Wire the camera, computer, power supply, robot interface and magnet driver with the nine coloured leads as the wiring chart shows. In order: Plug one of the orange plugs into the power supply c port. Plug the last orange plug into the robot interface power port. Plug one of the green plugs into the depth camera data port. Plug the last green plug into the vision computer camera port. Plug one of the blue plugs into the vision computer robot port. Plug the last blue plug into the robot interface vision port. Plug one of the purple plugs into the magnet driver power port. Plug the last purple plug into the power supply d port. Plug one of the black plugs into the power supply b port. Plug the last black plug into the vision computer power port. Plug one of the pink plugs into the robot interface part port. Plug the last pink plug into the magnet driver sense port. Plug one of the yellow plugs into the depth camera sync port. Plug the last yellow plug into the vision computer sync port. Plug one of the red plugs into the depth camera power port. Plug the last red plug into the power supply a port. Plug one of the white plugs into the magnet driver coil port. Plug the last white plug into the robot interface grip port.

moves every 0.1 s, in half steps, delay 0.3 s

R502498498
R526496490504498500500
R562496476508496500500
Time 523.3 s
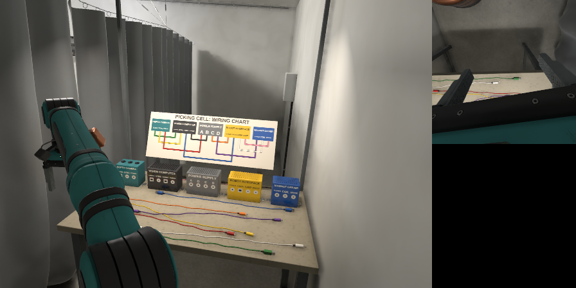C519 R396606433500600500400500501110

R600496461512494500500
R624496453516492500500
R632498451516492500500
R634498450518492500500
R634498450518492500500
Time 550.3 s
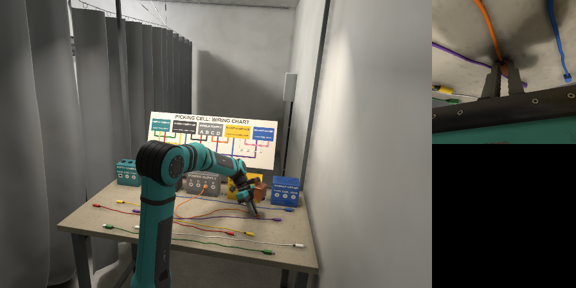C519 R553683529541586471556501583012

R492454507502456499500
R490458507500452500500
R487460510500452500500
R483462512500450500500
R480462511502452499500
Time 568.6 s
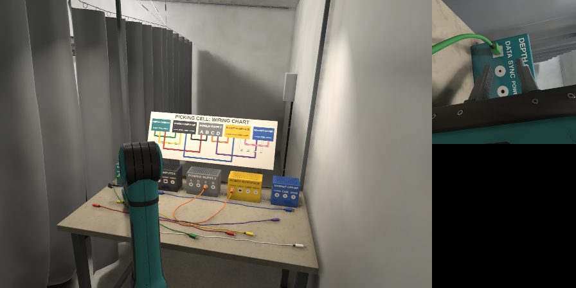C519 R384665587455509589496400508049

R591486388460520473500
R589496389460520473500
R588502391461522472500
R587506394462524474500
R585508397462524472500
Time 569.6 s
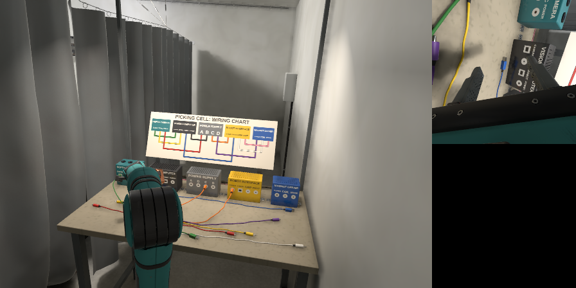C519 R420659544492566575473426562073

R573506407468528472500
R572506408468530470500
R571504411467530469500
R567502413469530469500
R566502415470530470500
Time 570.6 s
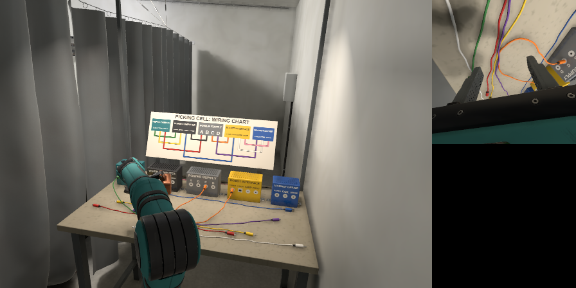C519 R451661505546583532486471595073

R549496430471532469500
R546496434472532468500
R538496446477526473500
R521498466
hold
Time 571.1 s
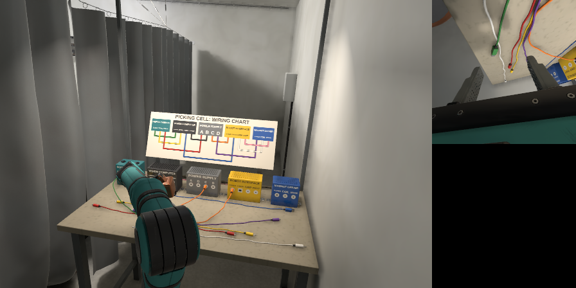C519 R463661490568573504504491600073

R501500496
hold
hold
hold
hold
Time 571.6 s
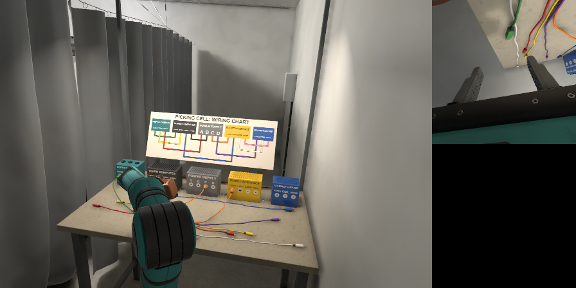C519 R468660483576565489515500599073

R498502500
hold
hold
hold
hold
R523520507500514500460
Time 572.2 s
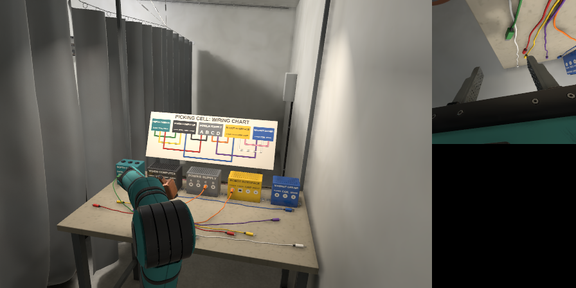C519 R468661483576565489515500599073

R545542516500528500460
R562560522500540500460
R564568521500544498480
R559570511499540498500
R549568500499534498500
R536558492502522499500
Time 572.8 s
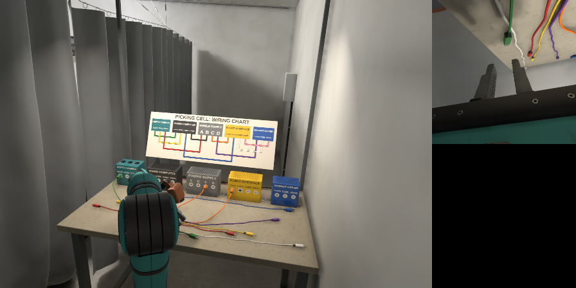C519 R475668486573565477530501595025

R524544491
R513526491
hold
hold
R501500497500500500474
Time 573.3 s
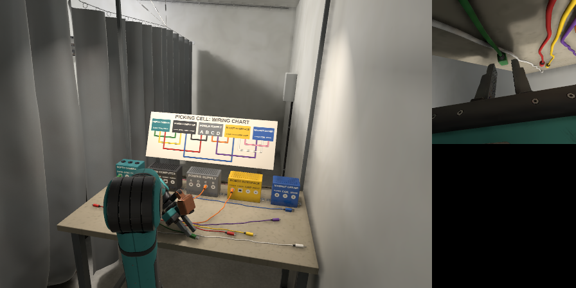C519 R483680486567564464547500588026

hold
hold
hold
hold
hold
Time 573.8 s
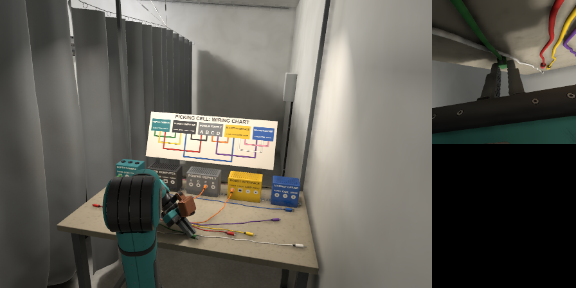C519 R484681485568564464547500588013

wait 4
R498470501500492500500
R495444507500484500500
R484424525500470500500
R470422544500460500500
R458430562500454500500
R448442573500452500500
R442456578500450500500
R437466584502450500500
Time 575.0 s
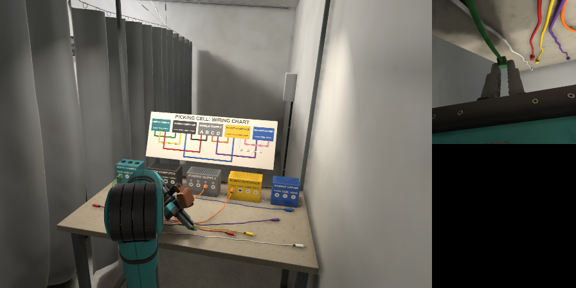C519 R481671489572564473535500594013

R434476585502450500500
R430482587502450500500
R428488588500450500500
R428492589500450500500
R429494589502450502500
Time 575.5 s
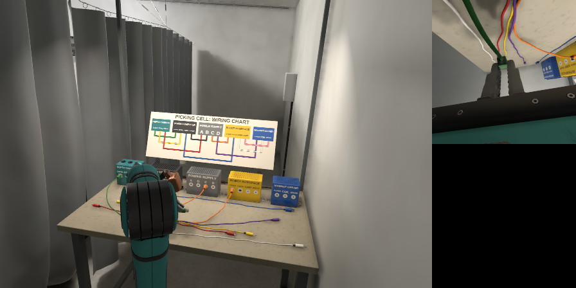C519 R470662505577564499500500600012

R428496589502450502500
R427498589501448502500
R426498588502448501500
R426500587502448501500
R424502586502450501500
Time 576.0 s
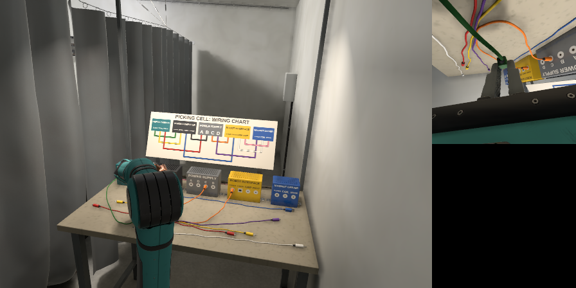C519 R455660524572564526466501594012

R424502587502450501500
R424504586502450501500
R425506586502448501500
R425506586501448501500
R424510586501448501500
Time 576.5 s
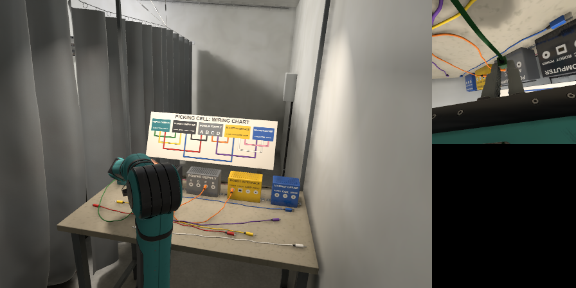C519 R439661542559564549435501576012

R427514586501448502500
R436520589501450502500
R450524592501450502500
R470526587501458502500
R489526577501466502500
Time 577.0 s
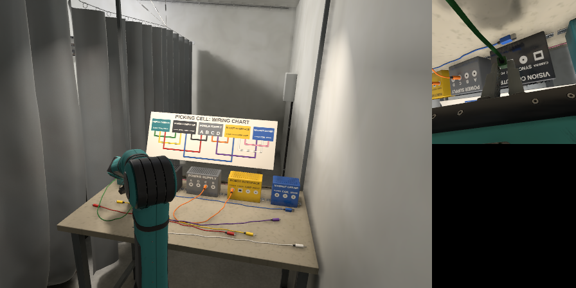C519 R424662560537564567412501548012

R501518550
hold
R504500507502496500500
hold
R502498500
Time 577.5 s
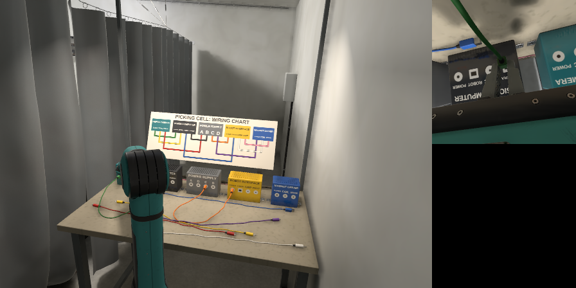C519 R417668577517565574403500522012

hold
R503498503
R505500513500500502500
R507500521
R505500523
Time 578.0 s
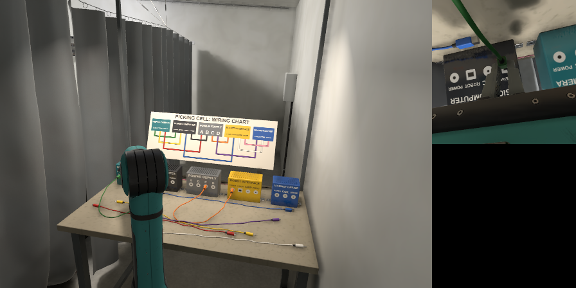C519 R417668578516564575402500521012

R504498520
R504496518500498500500
R505496513
hold
hold
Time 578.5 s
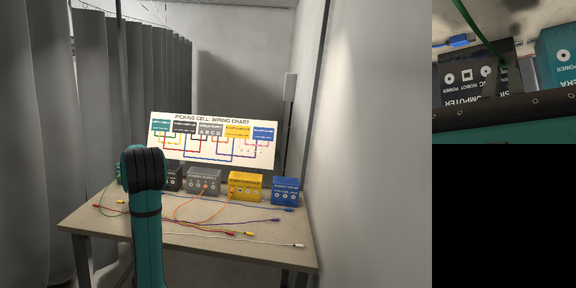C519 R418668582516564575402500521012

hold
hold
R503498505
R505500513
R506500517
R506500519
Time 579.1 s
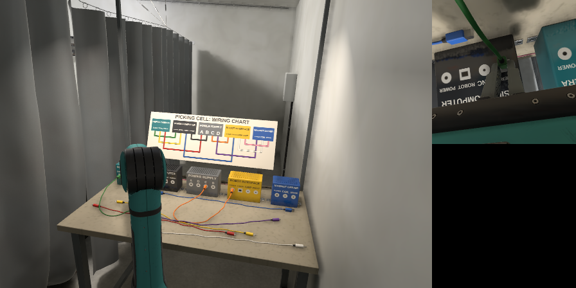C519 R418668584515564575402500520012

R506500517
hold
R503500505
R502500502
R502500498
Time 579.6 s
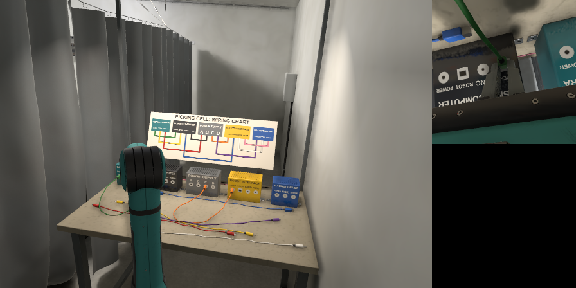C519 R419668585515565575402500520012

R501500494
hold
hold
R501500496498502500510
hold
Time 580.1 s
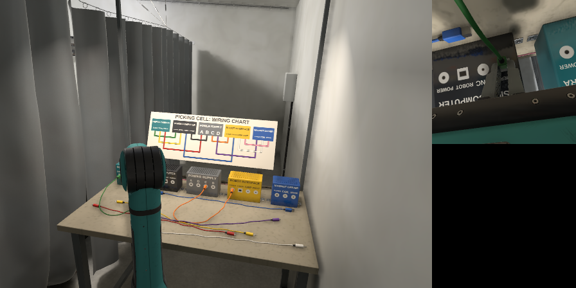C519 R419668585515564575402500520012

hold
hold
R501494496
R502474489497496496500
R507452482492494491500
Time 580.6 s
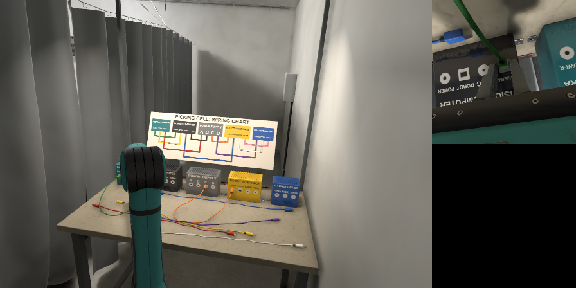C519 R419668585515565575402500520022

R512448477483488485500
R518460476474482481500
R524476477468478479500
R527484480467474481500
R528490481466472486500
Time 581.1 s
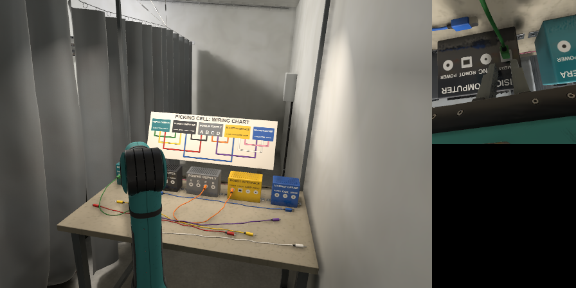C519 R420662582516568572401506516022

R529494480465468488500
R528498482466466493500
R529498481468464495540
R528500483470464499540
R527500482471462502537
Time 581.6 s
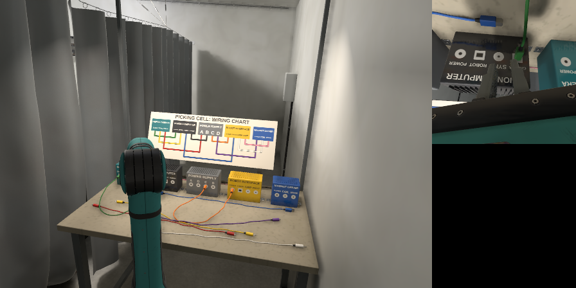C519 R425660578512582556402519493022

R524500483474460506500
R523500484477458508500
R522500485481458512500
R522500484483458514500
R522500484486458518500
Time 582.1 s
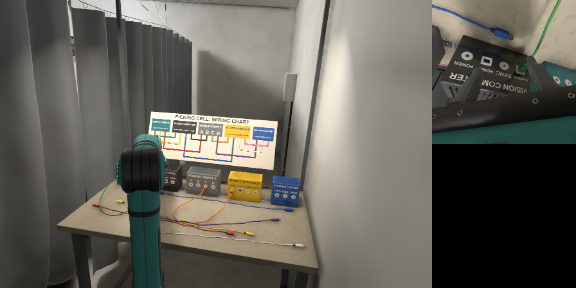C519 R431661575499592540408515464072

R520500486491458520500
R519500489495458521500
R519500489499458522500
R519500487503458524500
R518500487504460527500
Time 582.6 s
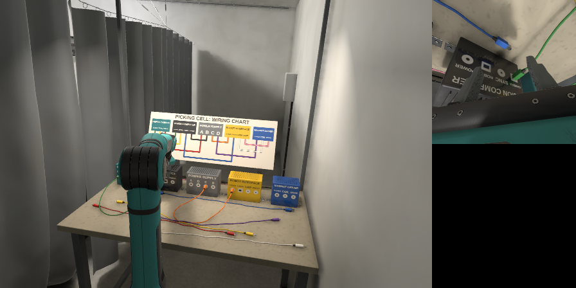C519 R435661572478594527423500437072

R516500488508462527500
R515500490510464528500
R515500490514464527500
R515502490515466528500
R515502490518468529500
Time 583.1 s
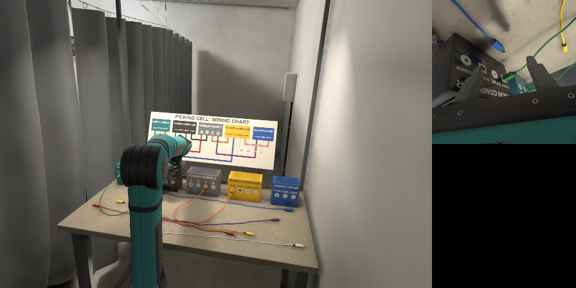C519 R439661570455587520445490417072

R514502491521470530500
R514500492526472530500
R514500493525476529500
R511500494519484521500
hold
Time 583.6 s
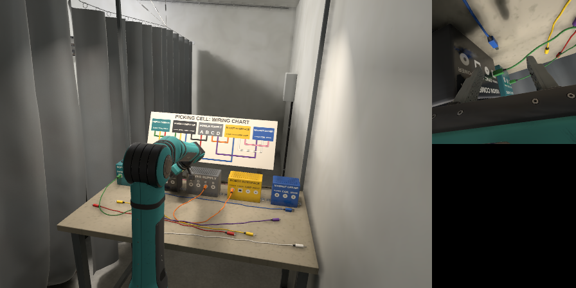C519 R442662569434574516468493405072

hold
hold
hold
R474532502500498498497
R450566508500496498500
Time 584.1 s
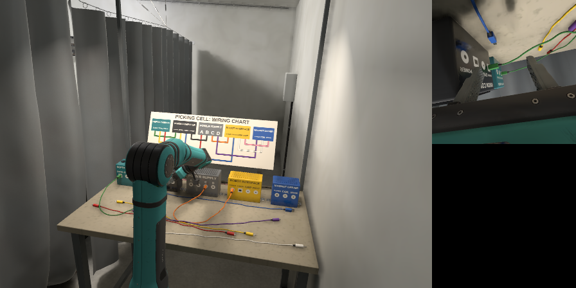C519 R444662568425564517477500403072

R437590511
R443590509500496500500
R456574505
R470554502
R482532502
hold
